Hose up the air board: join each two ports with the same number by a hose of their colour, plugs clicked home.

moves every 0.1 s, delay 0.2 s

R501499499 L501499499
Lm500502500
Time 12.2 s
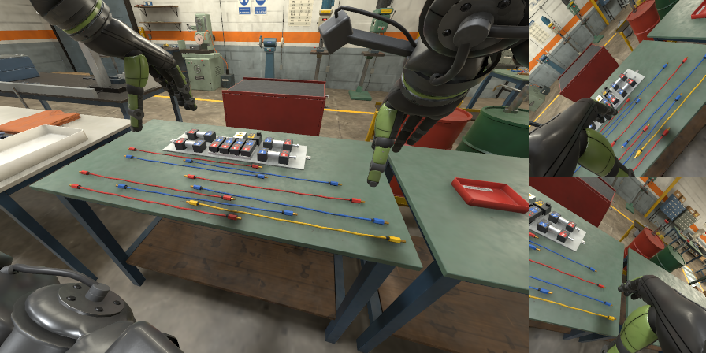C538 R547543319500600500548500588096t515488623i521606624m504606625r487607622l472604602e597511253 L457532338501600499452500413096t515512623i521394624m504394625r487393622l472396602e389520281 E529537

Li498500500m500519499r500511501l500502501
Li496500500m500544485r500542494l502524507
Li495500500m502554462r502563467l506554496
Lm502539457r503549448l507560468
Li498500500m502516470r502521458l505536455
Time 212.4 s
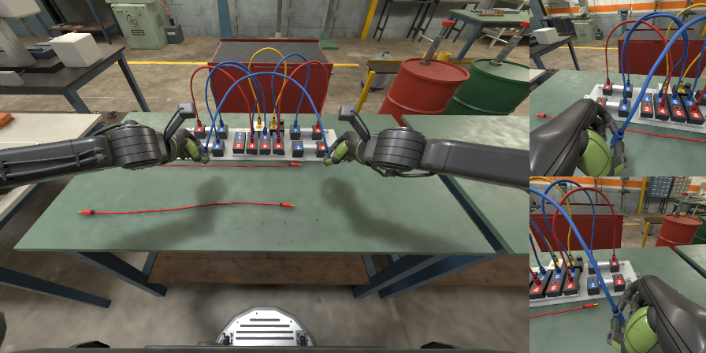C549 R543594350452584526547500588003t518534607i519558608m507545562r490543556l478542551e622547279 L462594350548584526547500412003t518466607i518442608m507454562r490457555l478457550e382549280 E500549

hold
hold
hold
hold
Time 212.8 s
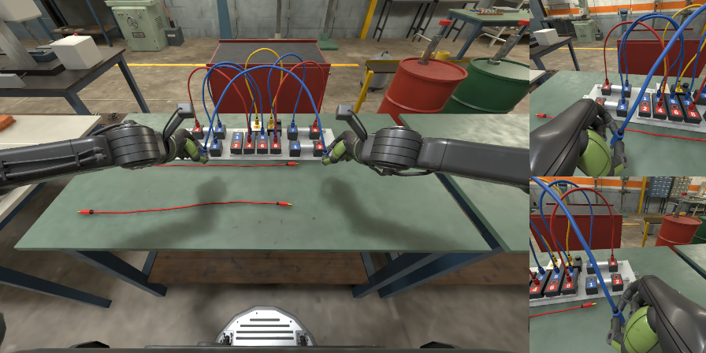C549 R542594351452584526547500588003t518534607i519558608m507545562r490543556l478542551e621547280 L460594351548584526547500412003t518466607i518442608m507454562r490457555l478457550e381549280 E500549

hold
hold
hold
hold
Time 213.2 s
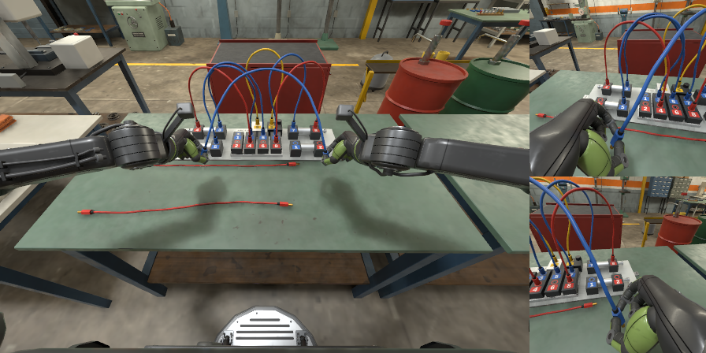C549 R542594351452584526547500588003t518534607i519558608m507545562r490543556l478542551e621547280 L460594351548584526547500412003t518466607i518442608m507454562r490457555l478457550e381549280 E500549

R500500507501501500500 L505501510501499499500
R501502516502502501500t500511494i502491495 L510502522502498499500t501490495i502510494
R502503526503503501500t499510494 L516504534503497499500
R503504532504504501500 L519505542504496498500t501491495i502509495
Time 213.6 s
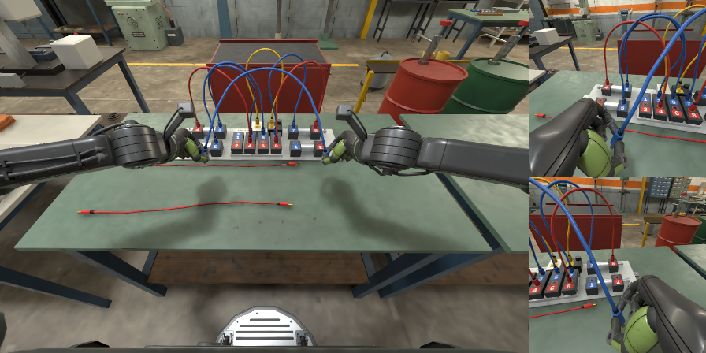C549 R542594354452584527548499588003t518534607i519558608m507545562r490543556l478542551e620548282 L462594355549583527548500412003t518466607i518442608m507454562r490457555l478457550e384550284 E500549

R502504534504505501500 L520505545504496498500t501490494i502510494e529506530
R502504533504505501500t501510495 L520504545504496498500t501488493i502512493l501501501e531503529
R500504533504504502500t502512494i501489494 L519505545504496498500t502486492i503513492
R498506534504504501500t502514492i501487492 L518507545504496498500t502485491i503515491
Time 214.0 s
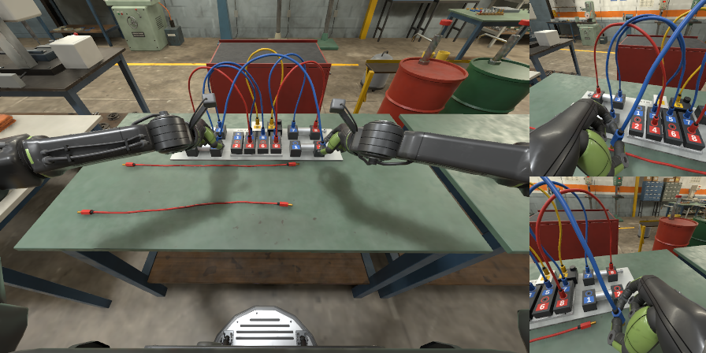C549 R543596368453581534553496584003t517534606i520558608m507545562r490543556l478542551e615550288 L470597373549581533552503415003t518466607i518442608m507454562r490457555l478457550e396552296 E500549

R492510535503503501500t502516491i502486491 L513512544503497498500t502483490i504516490
R486515534t502517490i500484490e473506523 L507516542t502481489i504517489e530511516
R482518530t503519489i500483489 L503519537e528509513
R481518525 L500518531e526509511
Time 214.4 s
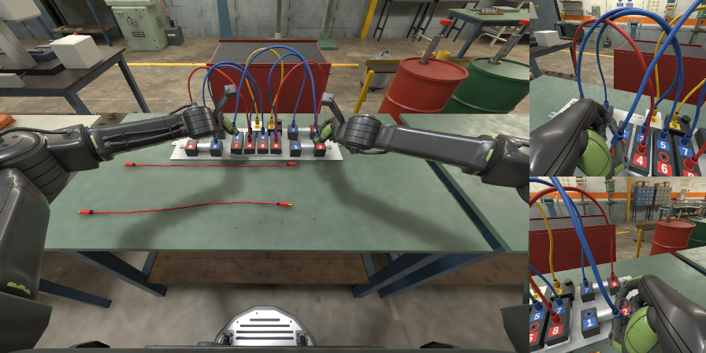C549 R541601383452579539557494582003t516534606i520558608m507545562r490543556l478542551e606553296 L477602393550578539556505418003t519466607i518442608m507454562r490457555l478458551e410557305 E500549

R482518520 L499516526
R482514517t504519488 L500513522
R483509514 L501510517
R485506511t503517490i503484490 L501507513t501482490
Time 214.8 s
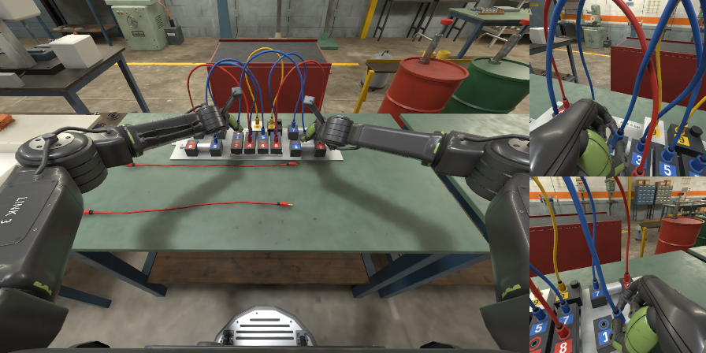C549 R533609394452579539558494582003t516534607i519558609m507545562r490543556l478542551e595558303 L477609407550578539556505418003t519466607i518442608m507454562r490457555l478458551e420561309 E500549

R488502508t502513493i502488493r500501499 L501504509t501487493i503513493l500499499
R491501505t502509495i502491495m500500499 L501502506t500491495i502509495m500500499
R495499501
Rm499500500 L500499499m500501500
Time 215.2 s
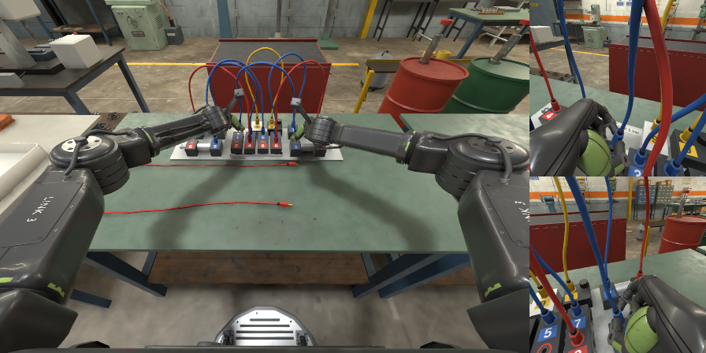C549 R526612400453579539558494582003t517534607i518558608m507545562r490544556l478542550e588560306 L478613413550577539557505418003t518466607i518442608m507454562r490457555l478458550e426563310 E500549

R499498499501500500500m500500501 Lm500500501l500501501
R500499499
hold
hold
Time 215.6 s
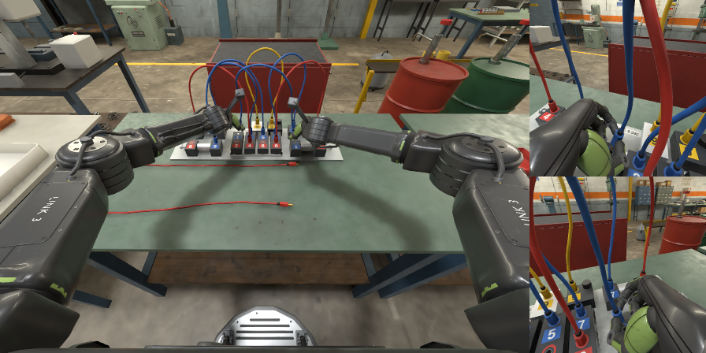C549 R526612400453578540558493581003t518534607i520558608m506545562r490544555l478542550e588560307 L478613413550577539557505418003t518466607i519442608m507455562r490457555l478458551e426563310 E500549

R501500497 L499503497
R502501495 L498508496
R503503495 L498509496
R502505497 L498507497
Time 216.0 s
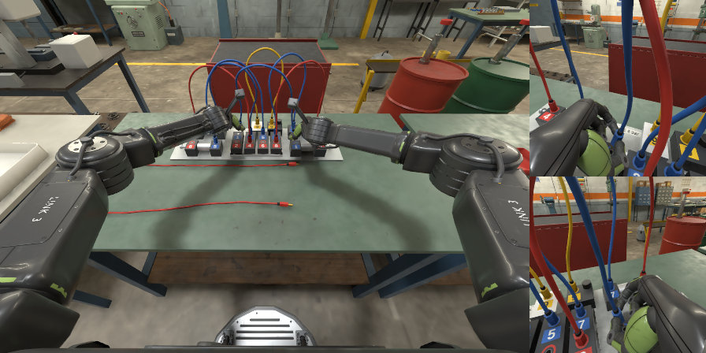C549 R526612399453578540558493581003t518534607i520558608m507545563r490544555l478542550e588560306 L478615413550577539557505418003t518466607i519442608m507455563r490457555l478458551e426564310 E500549

R502506498 L497504498
R502506498 L496501498
R503504498 L495501497t501489495i502510495
R503503498r500499500 L495502497t501488494i502512494
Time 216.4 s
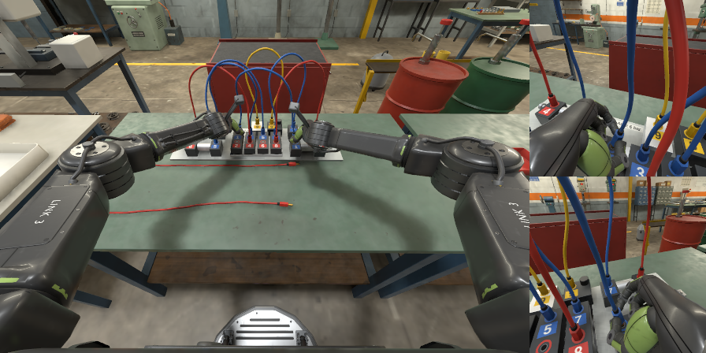C549 R527615399453578540558493581003t518534607i520558608m507545563r490544555l478542550e589562306 L477617413550577539557505418003t518466607i519442608m507455563r490457555l478458551e425565310 E500549

R504503498t500511494i500490494 L495502498t501486493i502513493
R505503498t501513493i501488493 Lt501484491i501514491
Rt501515492i502487492 Lt500482490i502516490
Rt500516491i502486491
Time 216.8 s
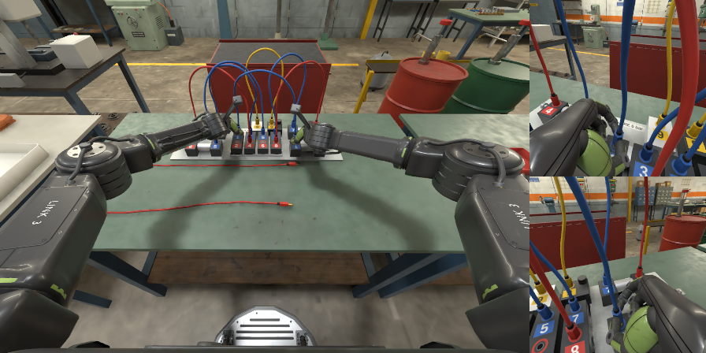C549 R529615399452578540558493581003t519533606i518558608m507545563r490543556l478542550e590562306 L476617412550577539556506418003t519467607i518442608m507455563r490457555l478458551e424566310 E500549

Rt499518490i501484490 Lt500482489
Rt500518490 Li503516489
hold
R502504499t501524484i503479484 Lt501475484i504522484
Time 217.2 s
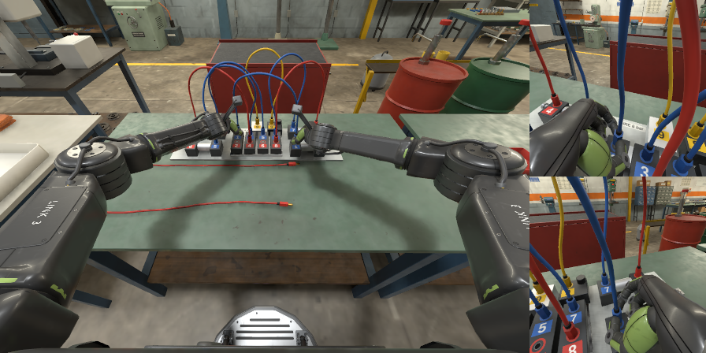C549 R529615399452578540558493582003t520533606i520558608m507545563r490543556l478542550e590562306 L476617412550577539557506418003t520466607i519442608m507455563r490457555l478458551e425566310 E500549

R502506499t501526483i504477483 L497502498t502474482i506523482
R503509499499500499500t501527482i504477482 L497504498t502473482i506524482
R502511499 L498506499t501473481
R502509499499501499500 L498509498
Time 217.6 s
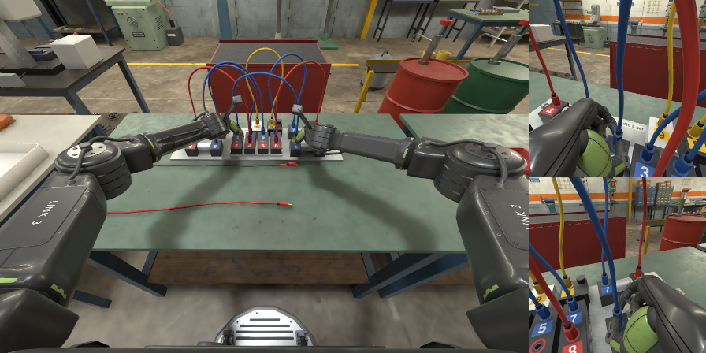C549 R529616399452578540557493582003t520534607i519558608m507545563r490543556l478542550e590562306 L476617412550577540557506418003t520466607i518442608m507455563r490457555l478458551e424566310 E500549

L498511498e503502501
L498510499i506524481e504501502
Le502503500
hold
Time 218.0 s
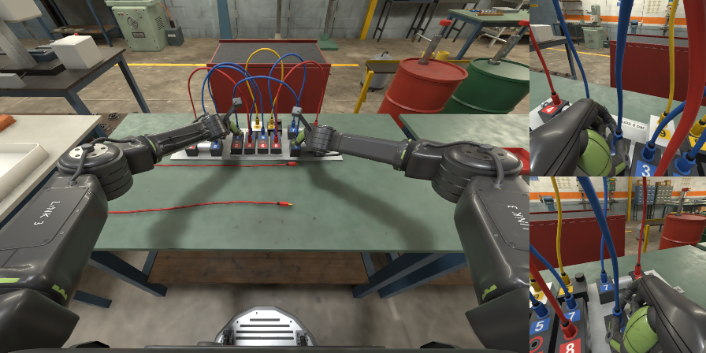C549 R529617399453578540558494581003t520534607i519558608m507545563r490543556l478542550e590563306 L476619413549577540557506418003t520466607i518442608m507455563r490457555l478458551e425566311 E500549

hold
hold
hold
R500504499t500521487i503481488 L499504499t500479487i504519487
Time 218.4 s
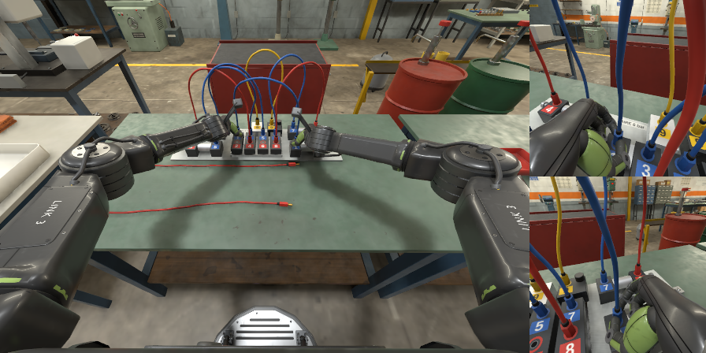C549 R529618399453578540558494581003t520534607i519558608m507545563r490543556l478542550e589563307 L476619413549578539557506418003t520466607i518442608m507455563r490457555l478458551e426566311 E500549

R500501499500500499500t500508496i501493496 L500501499t500492496i502507496
R499500499t500499500i500501500 L500500499t500501500i500499500
R499499498t500497500i500503500 L501499499501500499500t500504500i499497500
R499499498t500494501i499505500 Lt500506500i499495500
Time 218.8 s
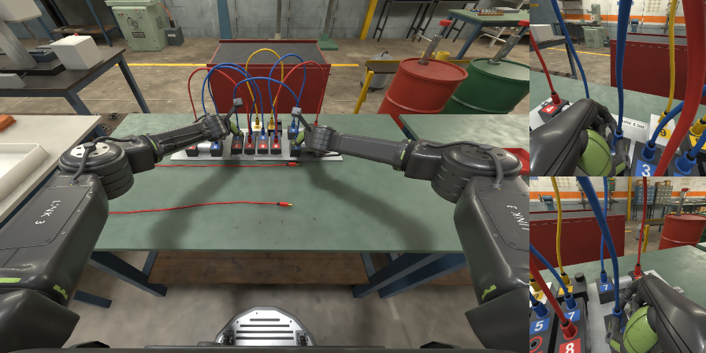C549 R529618398453579540558493581003t520533607i519558607m507545563r490543556l478542550e590563306 L476619412549578539557505418003t521466607i519442608m507455563r490457555l478458551e425566310 E500549

Rt499494500i499507500m500499505r500498504l500498504 L500499498t499506501i499493500m500501505r500502504l501501504
Rt498498499i499505500m500498507r500499504l500499503 L499498498t498502500i499496500m500502507r500501504l500501503
Rt498501499i499502500m500498508r500498507l501498505 Lt498499499m500502507r500502506l501502505
Rm500500506r500499505l501499503 Lt498498499m500500506l500500503
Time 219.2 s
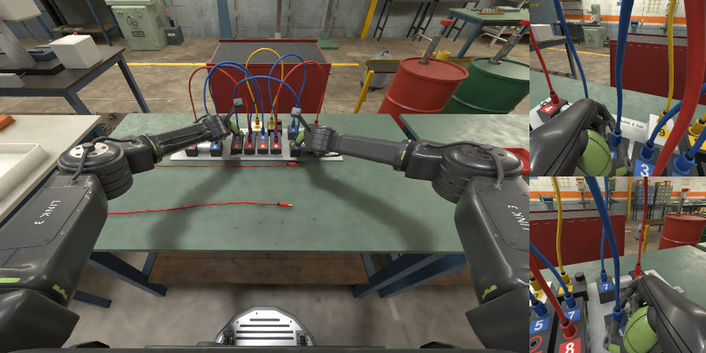C549 R529618398453579540558493581012t519527607i518565608m507544567r490541559l478540553e590563305 L476619412549578539557506418012t520473608i517435608m507456567r490458559l478459554e425566310 E500549

Rm500500504r500500504 Lr500500502l500500503
Rr500500502l500500502 L499498498m500500503r500500502l500500502
R499498499r500500502 L498498498r500500502
Rm500500501l500500502 Ll501500501
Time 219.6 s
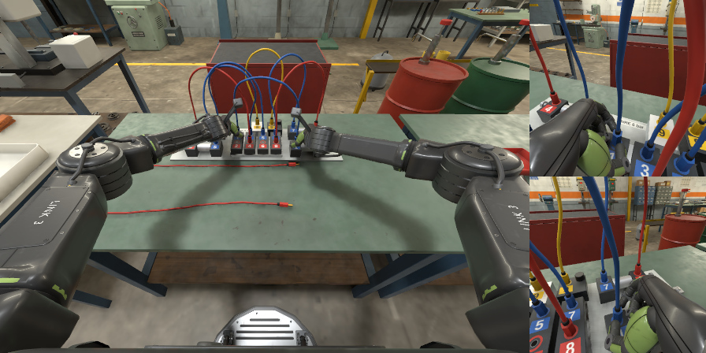C549 R529618398453579540558493581011t518529606i517565608m507543573r490541564l479539557e590563305 L476619412550577539557506418010t518471607i517435608m507456573r490459563l478460557e425566309 E500549

Rr500500501 Lr500500502l501500501
Rl501500502 L499498498
Lr500500502l500501501
R499493499501500501500 L500492499
R499483499 L501480499
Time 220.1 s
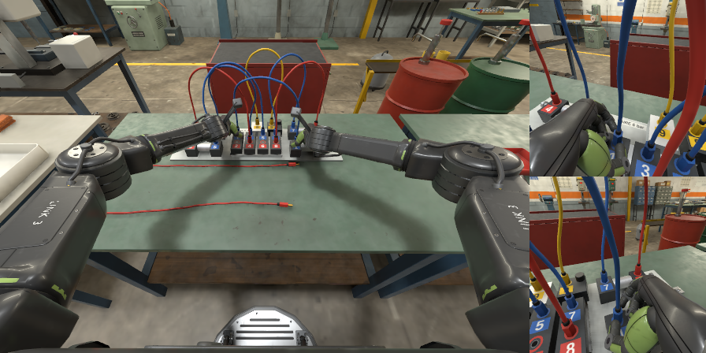C549 R529617398453579540558493581010t518529606i517565608m507543574r490540566l479539560e590563305 L476619412550577540557506418010t518470607i517435608m507457574r490460566l479461559e424566309 E500549

R499481498t499505500i500495500 L502478499t500495500i501506500
R500489498 L501488498
Ri501495500
Rt500502500
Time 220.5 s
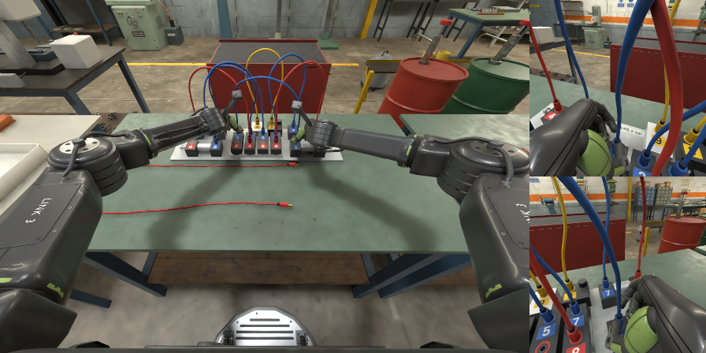C549 R529612398453578540558493581005t517532606i518562608m507543574r490540566l479539560e591560305 L476613412550577540557506418004t518467607i518439608m507457574r490460566l479461560e424563310 E500549

L501499499
Rt501499500 Lt500502499i500502499
Rt500501499i500496499m500500499r500500499l500500499 Lt500497497i501506497m500500498r500500498l500500498
Rt500501500i500499500m500501500r500500501l500499500 Lt500499499i500502499m499500500r499500500l501500500
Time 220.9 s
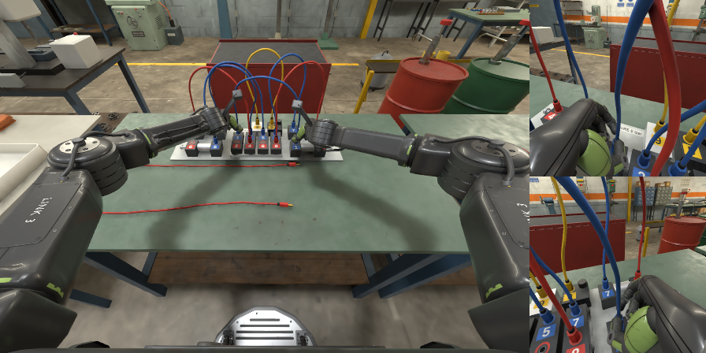C549 R529612398452578540558493581002t518534606i519559608m507543574r490540566l479539560e591560305 L476613412550577540557506418002t518466606i518442608m507457574r490460566l479461559e424563310 E500549

R500501499t500504498i500496498m500500499r500500499l500500499 L500501498t501495498i501504498m500500498r500500498l500500499
R499505499t500501500i500501500m500500501r500500501l500500501 L500505499t500500501i500497501m500500501r500500501l500500501
R499506499i500502501 L499507499i499497501
R499506499t500499501 L499507498t499501502i499496502
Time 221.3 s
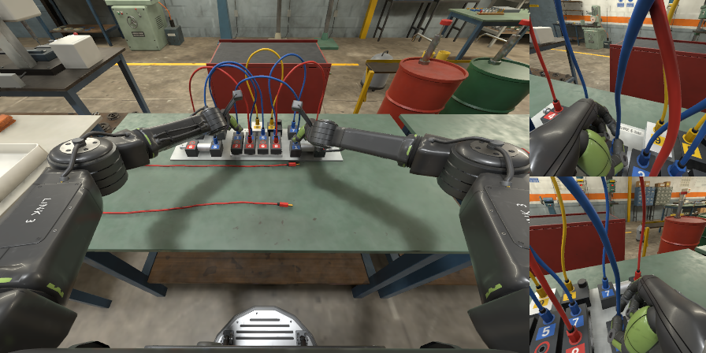C549 R529613398452578541558493581000t518536605i519557607m507543574r490540566l479539559e591561305 L477614412550577540557506418000t518464605i519444607m506457573r490460565l479461559e424564310 E500549

R499507500t500502500i501497499m500500499r500500499l500500499 L498506498t499498500i500503499
R499509500499500499500t500506497i501492496m500500497r500500497l500500497 L498509499499500501500t500494497i502508496m500500497r500500497l500500498
R499513500t500510495i502489494l501500497 L498513499t500490495i502512494l501500497
R499517500t500509496m500500497r500500497l501501497 L499517499499499501500m500500497r500500497
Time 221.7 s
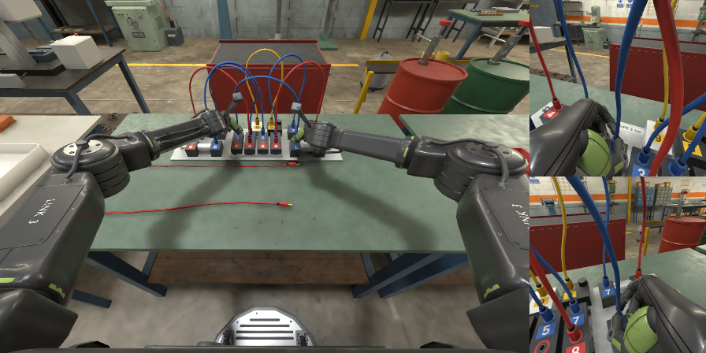C549 R528614399452578541558493581000t519537604i519557607m507543573r490540565l478539559e590562307 L476615413550577540556506418000t519462605i519443607m507457573r490460565l478461559e424565311 E500549

R500521500498500499500m500500497r500500497 L499521500498499501500m500500497r500500497l501499497
R501523500m500500497r500500497l500500498 L499523500m500500497r500500497
R501524500497500499500i500490496m500500497r500500497l500500498 L499522500m500500497r500500497l500500498
Lm500500497r500500497l500500498
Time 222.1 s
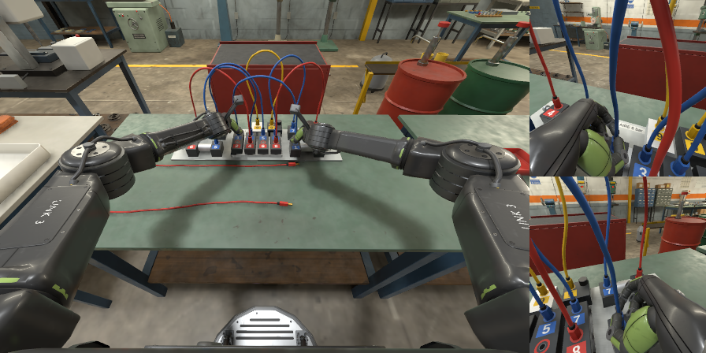C549 R528616400453578541558492581000t521538603i521557606m507543569r490540561l479540555e589563308 L476616414549577541557507418000t520462604i519443606m507457568r490460561l479460555e426566312 E500549

Rm500500497r500501497l500501498 L499522500497500501500
Lm500500497r500499497l500499498
Rm500500497r500501498l500501498
L499521500
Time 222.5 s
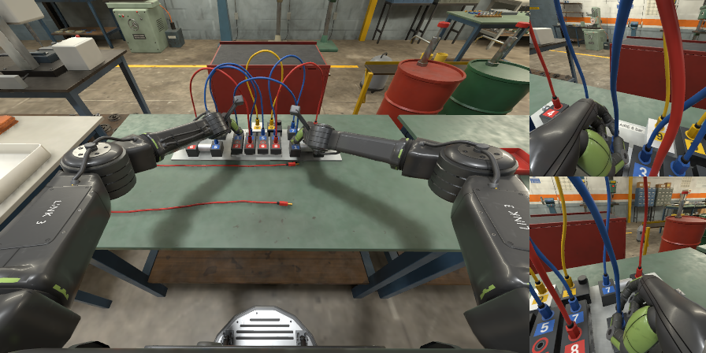C549 R528615401453578541557492582000t520538603i520558605m507543565r490541558l479541553e588563309 L476616415549577540556507418000t520462604i519443606m507457565r490459557l479460552e426566313 E500549

R500514500m500501498r499501498l500501498 L499515500m500499499r499499499l500499499
R500508500499500500500r499501499 L499509500498500500500e498499500
R500503501t498505499i499493498m500500502r500500501l500500501 L498503500499500499500t499495498i501506498m500500502r500500501l500500501e495496499
R501497500500500501500t498497502i499501501m500500506r500499504l501497503 L498497499500500499500t498503501i500498500m500500506r500501504l501503503
R504494498t498491502i498509501r500499508l500499505 L500493496t498509503i499491501m500500506r500501508l501503506
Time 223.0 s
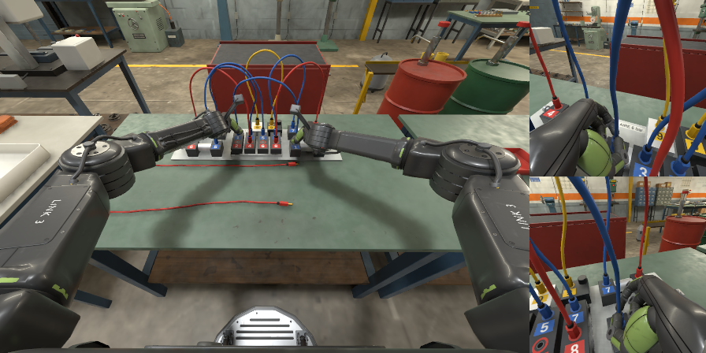C549 R528615399452578540557493582000t520537604i520557606m507544564r490542557l478542551e589562307 L476616413549578539556506418000t520463604i519443606m507456564r490458557l478459552e425564311 E500549

R508490493t498490502i498511501m500500505r500499505l500499504 L502489492t498510503i499490501m500500505l500501506
R513484487t498491502i498508501m499500506 L504483484t499508502i499493501m500500506r500500504
R516478481t499497501i499502501r500500502l500500502 L504479477t499503500r500500502l500499502
R519475475m500500503 L502476469r500500502
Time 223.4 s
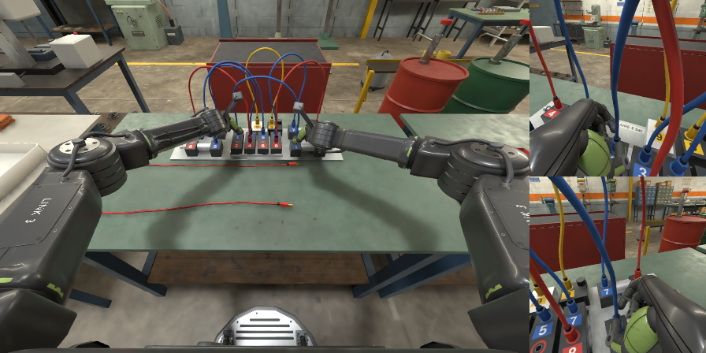C549 R531612396452578540557493582012t517528606i517566607m507544570r490540563l478540556e595560303 L477613410549578539557506418011t518471607i518434607m507456571r490460564l478461558e421562308 E500549

R520474471i500499500r500500502l501500502e527483482 L501475463500500499500i500502499e476486492
R520476468 L495477459i500501500e472486488
R518481467r500500501 L489481456e469489484
R512490472l500499501 L479489457e465493479
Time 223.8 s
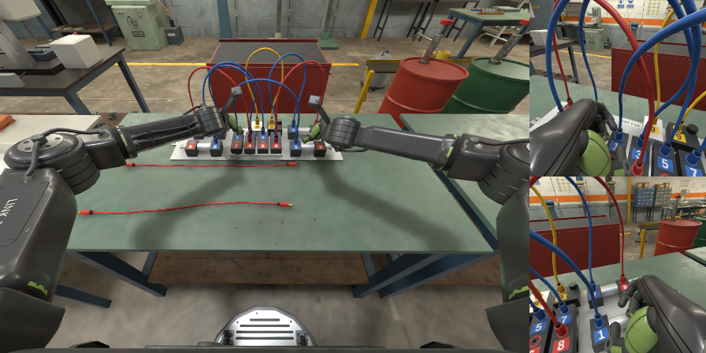C549 R539602386452578541558493581014t517527607i517567608m506544574r490540565l478540558e607553295 L477603396550577540557506418014t517473607i517433607m507456574r490460566l478461559e409556304 E500549

R505497477499500499500 L469496459500501501500
R499502481498499497500 L463502463498502503500
R495502483497497494500 L459504467497503506500
R491505484495496490500 L457507471495504510500e472492472
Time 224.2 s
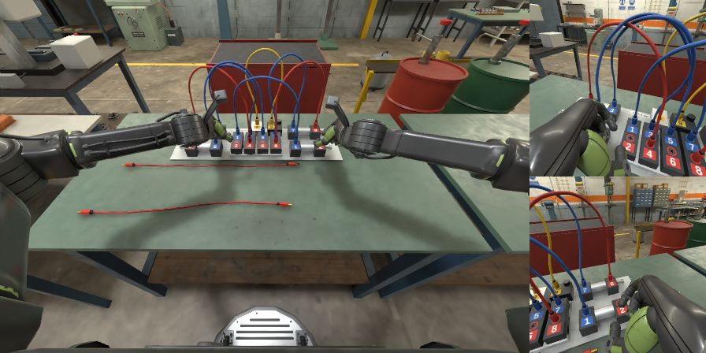C549 R544598375453579540557493582013t517527607i517567608m506544574r490540566l478539559e613552289 L467599378549578540556507418013t517473607i517433608m507456574r490460566l478461559e393554294 E500549

R489506484494495487500e494496507 L457507475494505513500e476489473
R488506484493495486500e487489512 L459506478493506515500e480490476
R487506484492495485500e483486515 L461506480493507516500e485492478
R486505485492494485500 L462506481493507516500
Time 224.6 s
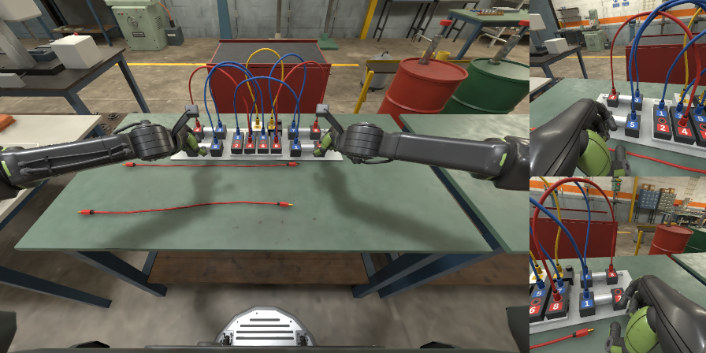C549 R541602368464588531551491586013t517527607i517567608m506544574r490540566l478539559e610549293 L448602366538587531550509414013t517473607i517433608m507456574r490460566l478461559e382551281 E500549

R487507485492494485500 L462507481493506516500
R487505485493494485500 L462506481493506516500
R487507485493494485500 L463506481493507515500
R487507485493494485500 L463507481493507516500
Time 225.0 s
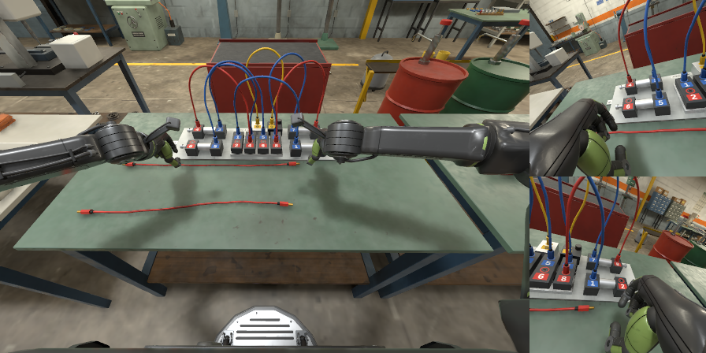C549 R536604361483597518541490591013t517527607i517567608m506544574r490540566l478539559e602544299 L431605358518597519538511408013t517473607i517433608m507456574r490460566l478461559e376549271 E500549

R487507485493494485500 L463507481493506516500
R487507484493494485500 L463507481493506516500e493498482
R487507484492495485500 L463507481493507516500
R487507485492495485500 L463507481494507516500
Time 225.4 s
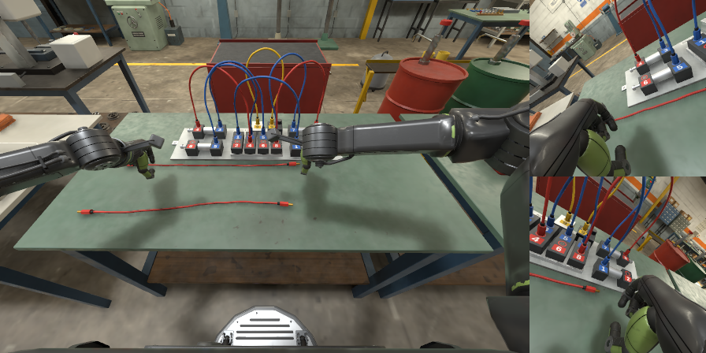C549 R530609353508600506529492595013t517527607i517567608m506544574r490540566l478539559e591541306 L411610348493600507525508404013t517473607i517433608m507456574r490460566l478461559e372549262 E500549

R487507485493494485500 L463508480494506516500
R487507484493494485500 L463507480493506516500
R487508484493495486500 L464507481493506516500
R488509484493495486500 L464508481494506516500
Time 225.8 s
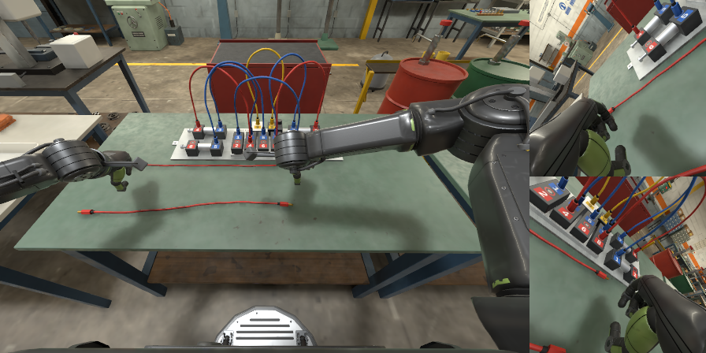C549 R525612346530595496519498598013t517527607i517567608m506544574r490540566l478539559e577540311 L393613340470595499514503401013t517473607i517433608m507456574r490460566l478461559e369551253 E500549

R488508484493494485500 L463508481494507516500
R487508484492494485500 L463507480493507516500
R488508485493494485500 L464507480493506515500
R490507487494495488500 L471506484495505513500
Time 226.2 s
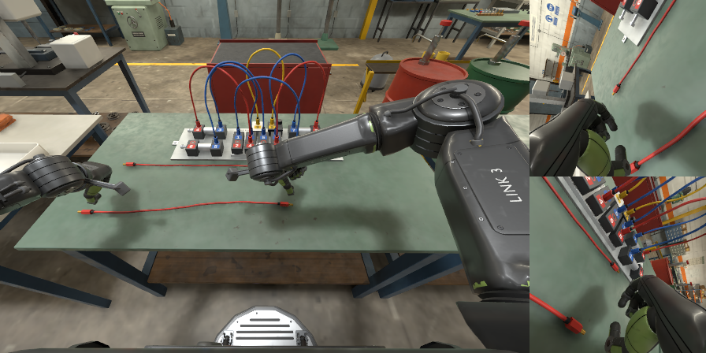C549 R520616339551585490511505599013t517527607i517567608m506544574r490540566l478539559e563541313 L376617332448585494503495400013t517473607i517433608m507456574r490460566l478461559e368553244 E500549

R493505490496497492500 L479504488496504510500
R497502495498498496500 L489501493
R501500498
R501499499500500500500
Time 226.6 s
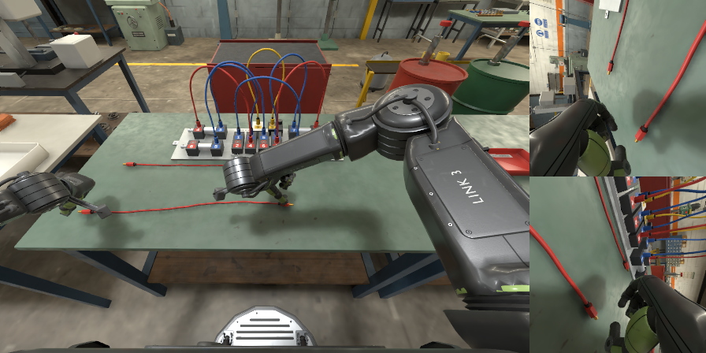C549 R517618335563577488507510599013t517527607i517567608m506544574r490540566l478539559e554543314 L366619327436576493499489401013t517473607i517433608m507456574r490460566l478461559e368554239 E500549

R501499499
L501499499
hold
R502500499 L502499499
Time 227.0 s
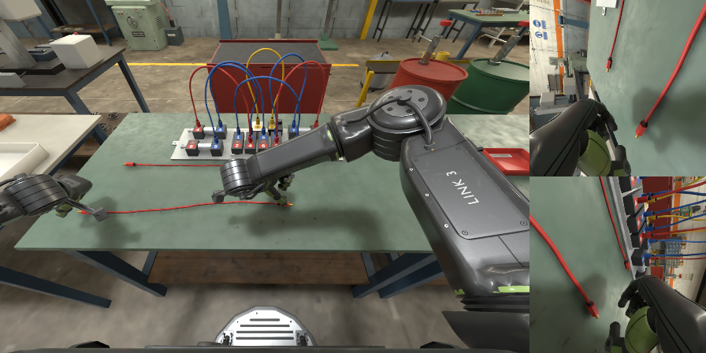C549 R517618335563576488507510599013t517527607i517567608m506544574r490540566l478539559e554543314 L365619327436576493499489401013t517473607i517433608m507456574r490460566l478461559e368554239 E500549

hold
L502499500
hold
L501499499
hold
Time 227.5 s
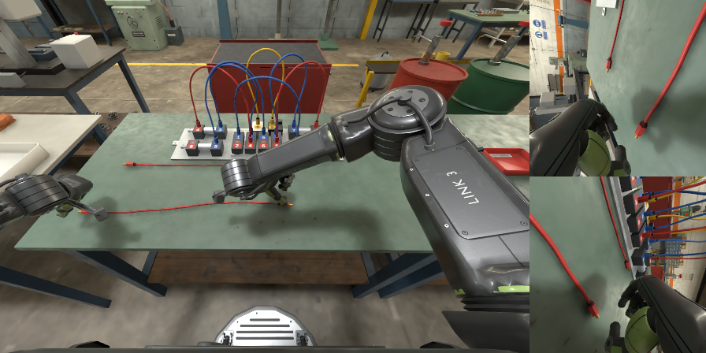C549 R517618335563576488507510599013t517527607i517567608m506544574r490540566l478539559e554543314 L366619327436577493499489401013t517473607i517433608m507456574r490460566l478461559e368554240 E500549

R501508499500501500500 L502507500
R501524498500504500500 L502522502500499501500
R501529499500504500500 L502527503500498501500
R501521500 L502520502
